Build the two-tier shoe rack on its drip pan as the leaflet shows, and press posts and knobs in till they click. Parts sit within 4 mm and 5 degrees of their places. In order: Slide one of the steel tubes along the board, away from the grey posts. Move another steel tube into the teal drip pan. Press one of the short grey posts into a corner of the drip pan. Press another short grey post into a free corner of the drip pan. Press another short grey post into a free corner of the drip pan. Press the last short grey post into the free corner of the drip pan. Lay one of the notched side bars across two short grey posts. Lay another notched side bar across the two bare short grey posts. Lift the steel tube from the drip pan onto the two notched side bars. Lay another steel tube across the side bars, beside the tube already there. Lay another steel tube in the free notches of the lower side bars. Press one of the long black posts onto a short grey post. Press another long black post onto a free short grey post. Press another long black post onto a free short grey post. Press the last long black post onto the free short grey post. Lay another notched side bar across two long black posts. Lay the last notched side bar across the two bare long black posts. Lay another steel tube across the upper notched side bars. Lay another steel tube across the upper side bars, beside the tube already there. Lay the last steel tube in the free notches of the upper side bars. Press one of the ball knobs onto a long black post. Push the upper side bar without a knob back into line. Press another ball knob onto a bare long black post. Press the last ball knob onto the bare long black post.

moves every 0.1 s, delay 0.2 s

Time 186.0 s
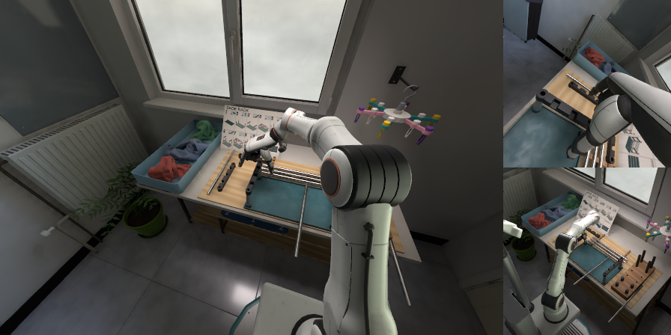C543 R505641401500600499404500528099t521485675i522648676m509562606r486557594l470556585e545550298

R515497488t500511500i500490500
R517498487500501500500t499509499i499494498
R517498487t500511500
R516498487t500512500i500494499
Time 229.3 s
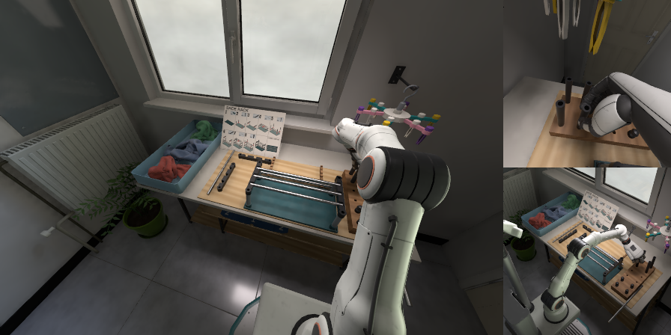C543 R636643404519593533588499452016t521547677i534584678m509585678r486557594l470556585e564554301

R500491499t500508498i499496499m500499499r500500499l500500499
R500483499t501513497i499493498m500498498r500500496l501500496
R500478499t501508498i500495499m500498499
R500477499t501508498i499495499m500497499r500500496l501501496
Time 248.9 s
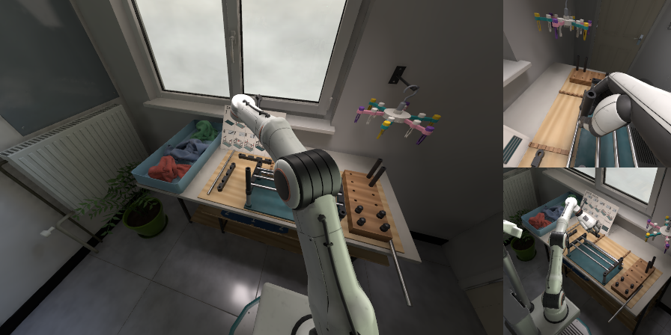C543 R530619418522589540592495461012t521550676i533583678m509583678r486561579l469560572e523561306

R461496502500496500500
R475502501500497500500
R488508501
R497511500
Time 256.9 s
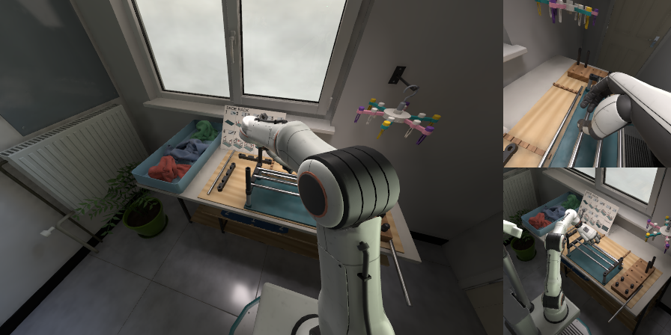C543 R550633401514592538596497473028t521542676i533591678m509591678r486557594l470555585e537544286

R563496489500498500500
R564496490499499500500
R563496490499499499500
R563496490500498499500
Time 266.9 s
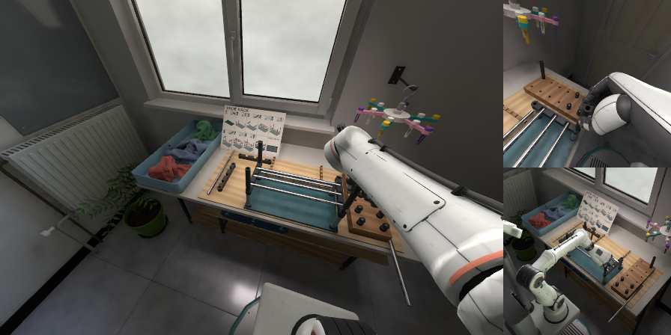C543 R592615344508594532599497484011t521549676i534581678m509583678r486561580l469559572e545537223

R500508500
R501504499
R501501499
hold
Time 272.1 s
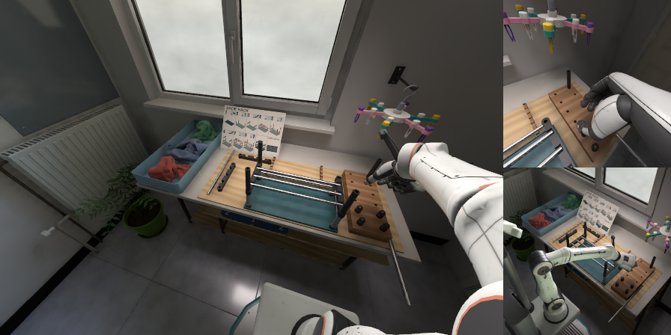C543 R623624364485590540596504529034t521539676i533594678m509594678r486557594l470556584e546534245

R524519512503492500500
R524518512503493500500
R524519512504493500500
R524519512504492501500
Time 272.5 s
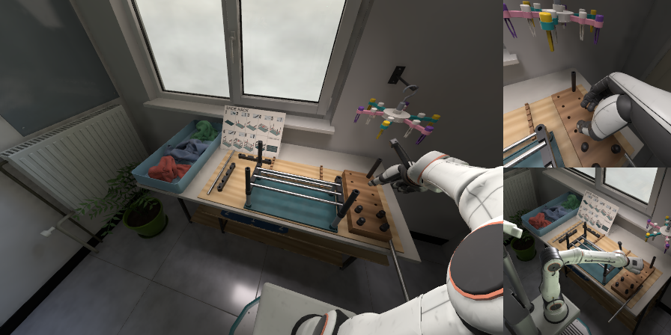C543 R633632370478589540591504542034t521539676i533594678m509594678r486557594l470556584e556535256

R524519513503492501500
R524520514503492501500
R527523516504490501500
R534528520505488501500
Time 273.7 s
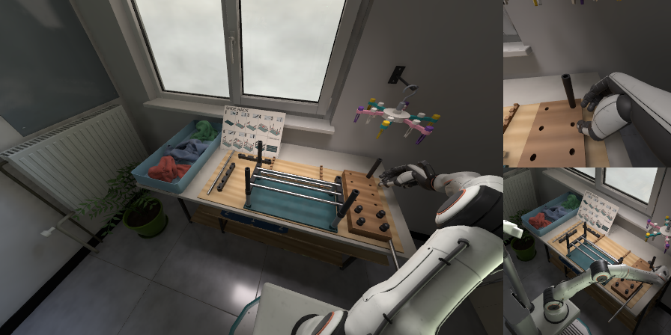C543 R669660400454582535562502579034t521539676i533594678m509594678r486557594l470556584e605572291

R501499510
hold
hold
hold
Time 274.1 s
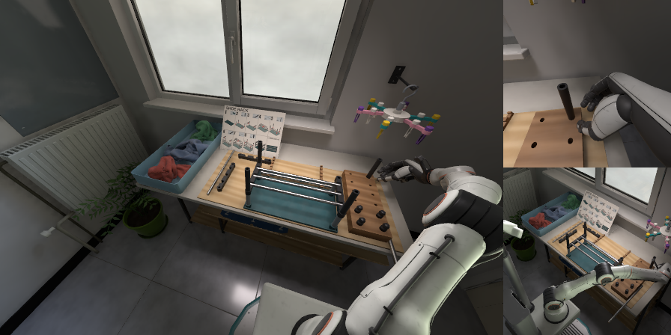C543 R671660406454581536562501578033t521539676i533594678m509594678r486557594l470556584e607577294

hold
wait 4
R498498499
hold
hold
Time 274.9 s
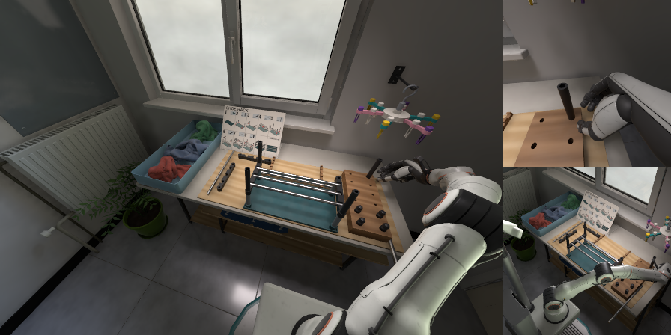C543 R671660406454581536563500578033t521539676i533594678m509594678r486557594l470556584e606576293

hold
R493498503
R487498507
R483498510
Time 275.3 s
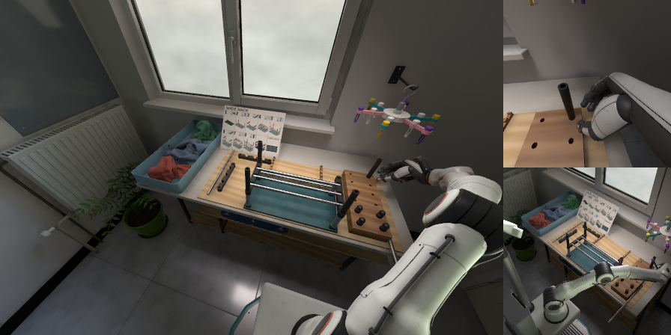C543 R670660407454581536563500578033t521539676i533594678m509594678r486557594l470556584e606576294

R483499511
R486499510
R490499507
R494498503
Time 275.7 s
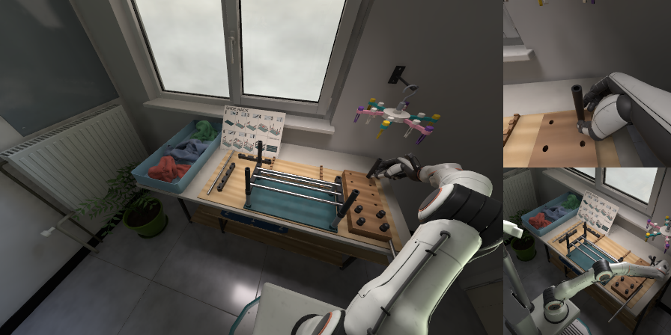C543 R663660411454581536563500578033t521539676i533594678m509594678r486557594l470556584e603574295

hold
hold
hold
hold
R500499500t500505500i500494500m500495500
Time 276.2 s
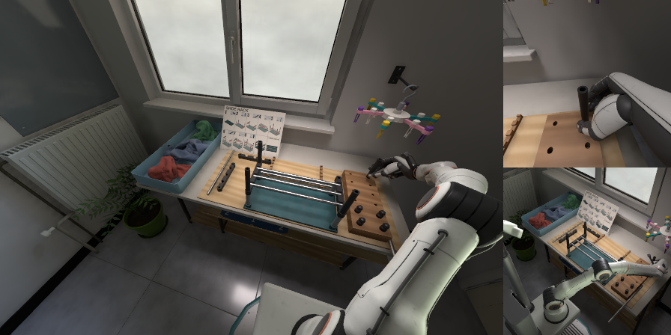C543 R662660412454581536562500578033t521539676i533594678m509594678r486557594l470556584e602573296

R500498500
R500498500t500504500i500494500m500495500
R500498500t500504500i500494500m500495500
R500499500t500504500i500494500m500495500
Rt500504500i500494499m500495500
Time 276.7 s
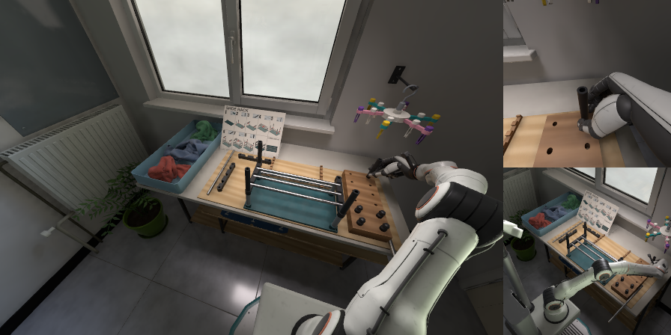C543 R662659413454581536562500578022t521544676i533587678m509588678r486557594l470556584e602574296

Rt500499500i500498499m500495500
Rm500499500
Rt501507498i499496499m500499499r500501499
R499498499t501514497i499494499m500497498r500500496l500500496
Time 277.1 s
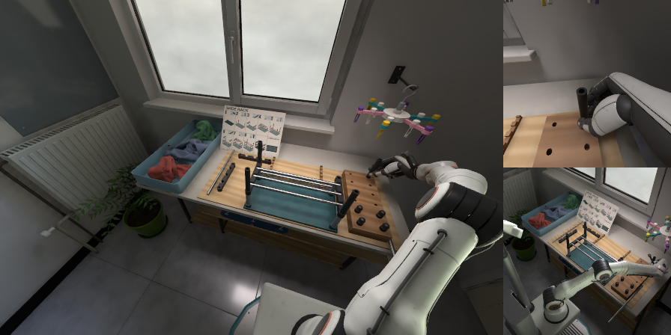C543 R663659413454581536562500578017t521544677i534583678m509583678r486557594l470556584e602574296

R499491499l501500496
R499483499t501511497m500496498r500500496l501501496
R500477499500500500500t502511497i499493498m500495498r500500496l501501496
R500477499r500500496
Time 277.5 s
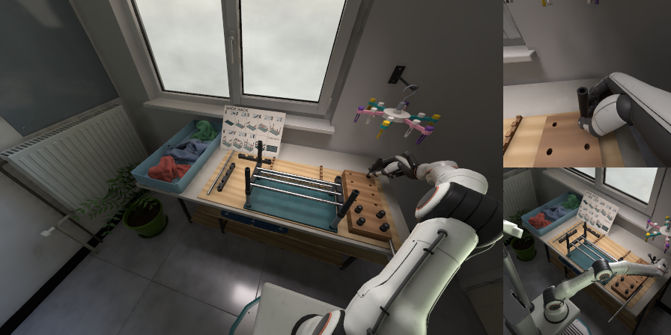C543 R662657413454581536563500578014t521548676i534583679m509584678r486557590l470556581e602573295

R499481500i498492497r499501496l500501497
R499484500r499501496l500501497
R499491499
Rt502512497m499495498r500501496l500501497
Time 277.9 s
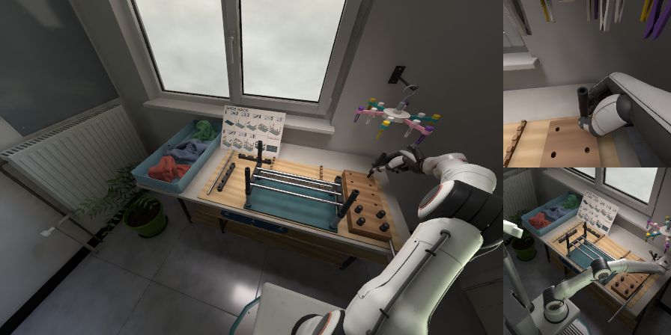C543 R663649413454581536563501578014t521547676i534582678m509583678r486557585l470557576e600571294

hold
Rt502513496r500502498l500501498
Rl500501499
Rm500494497r499502499
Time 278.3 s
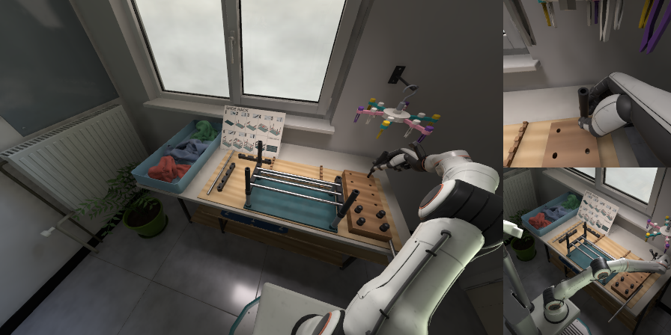C543 R663648413454581536563501578014t521547677i533582678m508583678r486558581l469559573e600570294

Rt502513496r499502499
Rt502514496i499492497
R498498499t503517495i499490497m500493497
R495494496t504525492i498487496m499490496
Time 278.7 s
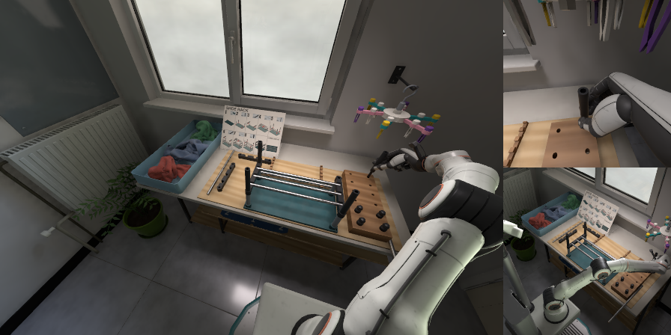C543 R663648413454581536563501578013t521547676i533582678m509583677r485560580l469560572e600570294

R491490491t504526491i497486495m499489495
R482488483i497485495m499488495
R472489474
R463487466
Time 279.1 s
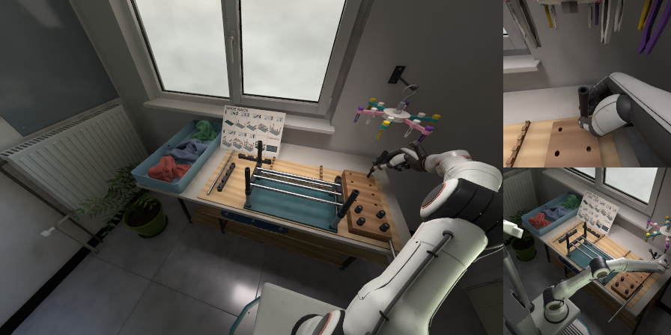C543 R660645410454581536563500578012t521549676i534582678m508583677r485561580l469560572e597564291

R458485462
R456484461
R455484463499497501500t504526491i496485494
R455482474499491500500
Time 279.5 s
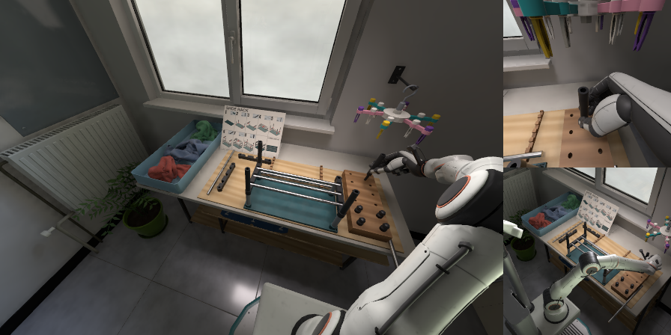C543 R644640396455581537563499577012t521548676i535582679m508582677r485561580l469560572e583548278

R455478488498484500500
R456474502498478500500
R457472512498474500500
R461474514498475500500
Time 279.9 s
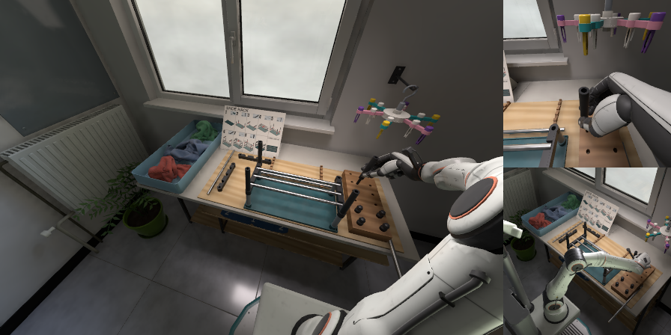C543 R625632386451582530551499586012t521548676i534582678m508582677r485561580l469560572e574542272

R467479512499479500500
R477488508500485501500
R485497505500491501500
R493506502500496501500
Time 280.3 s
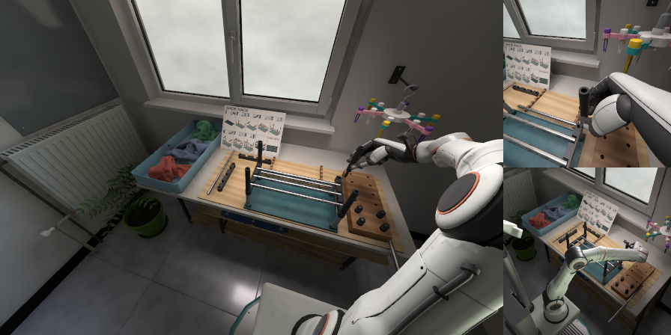C543 R609622390446583511521501598012t521548676i534582678m508582677r485561580l469560572e575544277

R497509500
R499507499
hold
hold
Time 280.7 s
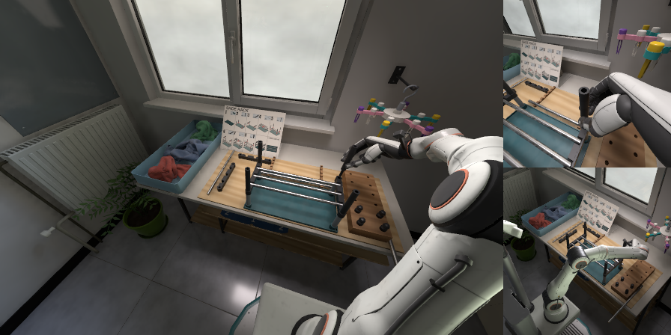C543 R607625391445583508515501599012t521548676i534582678m508582677r485561580l469560572e576545279

hold
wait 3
R500502499501499499500
R501505499501499498500
R501507499
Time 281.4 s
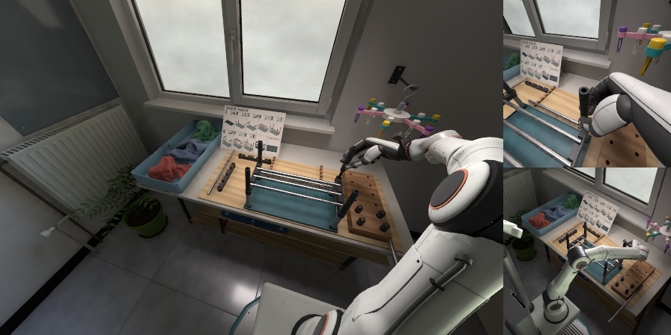C543 R607625391445583508515501599012t521548676i534582678m508582677r485561580l469560572e576545279

R499506499
hold
R499500499
hold
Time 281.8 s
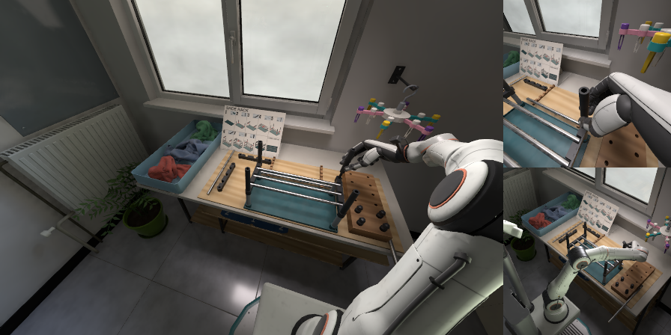C543 R607628391446584508515500599012t521548676i534582678m508582677r485561580l469560572e576545279

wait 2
R500503498
R500507498i497484494m500489495
R500509499
R500508499
R500508499
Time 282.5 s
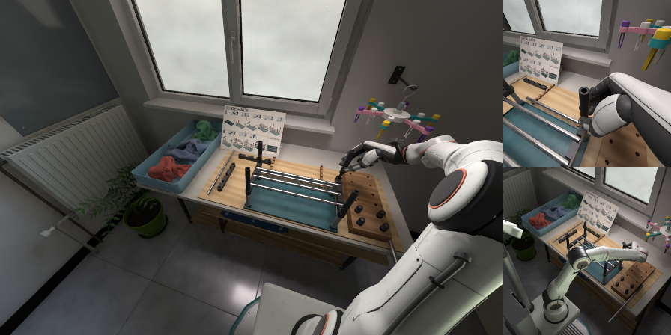C543 R607631391446584508515500599012t521548676i534581678m508582677r485561580l469560572e577546280

R500507499
R499504499
R499501499
hold
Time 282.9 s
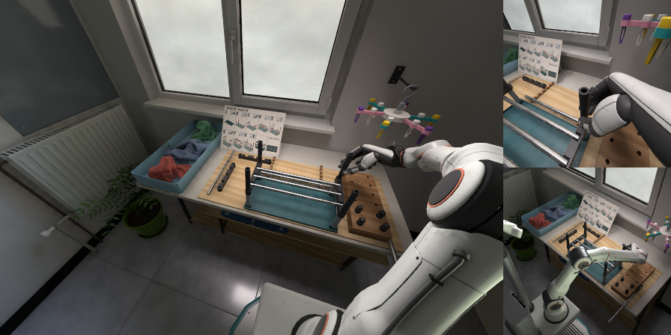C543 R607634391446584508515500599012t521548676i535581678m509582677r485561580l469560572e577546280

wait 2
R500504499t505528490i496483493m500488495
R499509499t505529490
R499511499m499488494
R499511499
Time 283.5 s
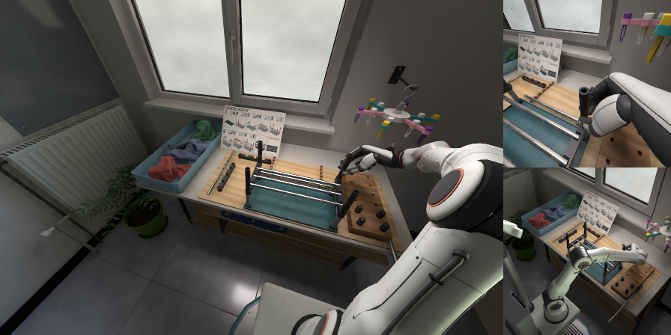C543 R607636391446584508515500599012t521548676i535581678m509582678r485561580l469560572e578547281

R500512499
R500515499
R499515499t502529489i496485494m499488494
R499514499
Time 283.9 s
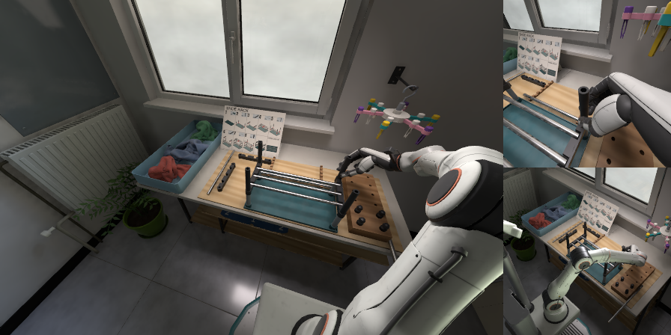C543 R607638392445583509515499599012t522548676i535581678m509582677r485561580l469560572e579547282

R499509499
R499504499
R499499499
R499496499
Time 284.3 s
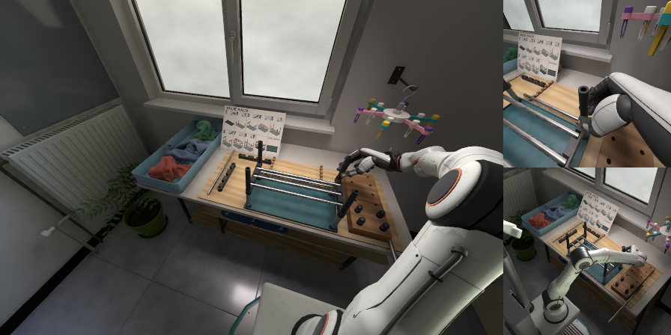C543 R607638391445583509515499599012t522549676i535582678m508582677r485561580l469560572e578547282

R500496499
R500496499
hold
hold
R500497499t502515495i498492497m500493497
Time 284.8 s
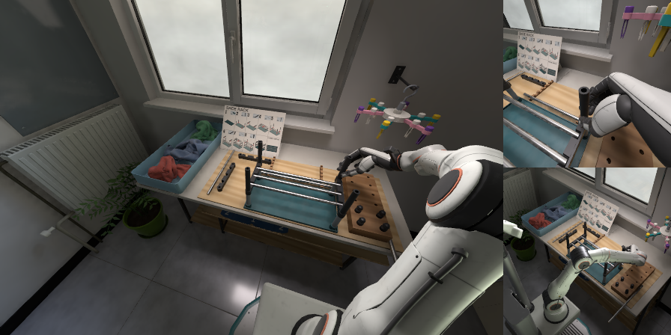C543 R607638391446584508515500599012t521549676i534582678m508582677r485561580l469560572e578547281

R500498499t501500500i500499500m500499500
R500499499t500499500i500501500m500501500
Rt500499500i500501500m500502500
Rt500499500i500502500m500503500
Rt500498500i500502500m500503500
Rt500494500i499508499m500506500r500499502l501497503
Rt500495500i499506499m501505500r500497509l500498504
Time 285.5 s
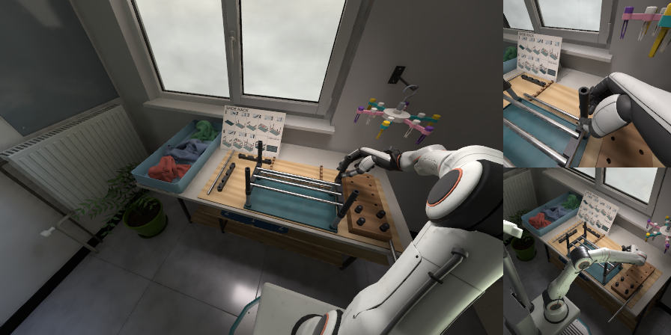C543 R607638391446584508515500599018t521546676i535585679m508585678r485561580l469560572e578547281

R501499499t500498500r500499507l501497508
R504499498r500499503l501500505
R515500495r500500503l501500503
R525500494l500500502
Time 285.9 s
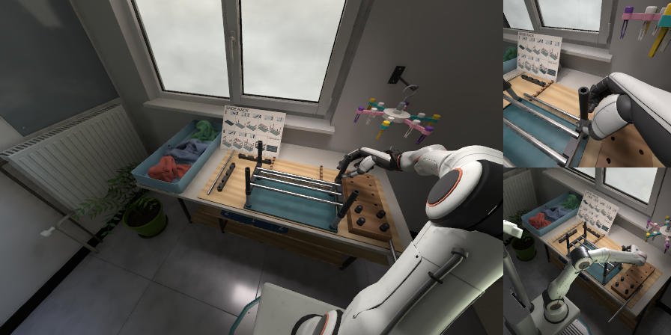C543 R607638391446584508515500599028t521541676i534591678m509591678r486559587l469556579e578547281

R525498492r500500503l500500502
R518494489r500500503l500500502
R511487480500501500500r500500503l501500502
R507479472
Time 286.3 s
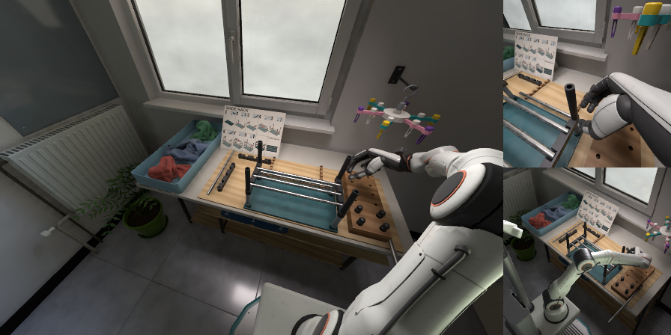C543 R617637388446583508515500599028t521542676i534591678m509591678r486558590l469557582e583549281

R506467470r500499502l501499501
R505459475l501499501
R500456488499499499500
R492458503498500497500
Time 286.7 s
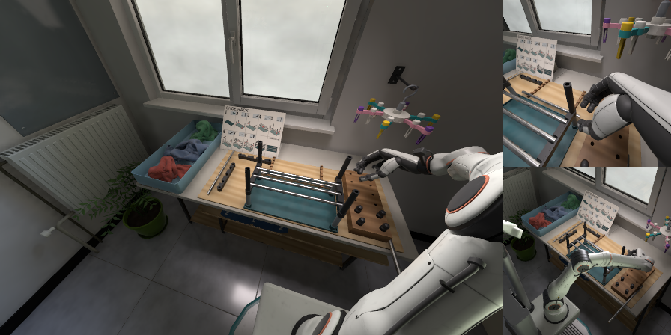C543 R620626377446584509516500599028t521542676i534591678m509591678r486557593l470556584e579544273

R481464519496501493500
R472472531495502489500
R463480541493502486500
R458485547493503484500
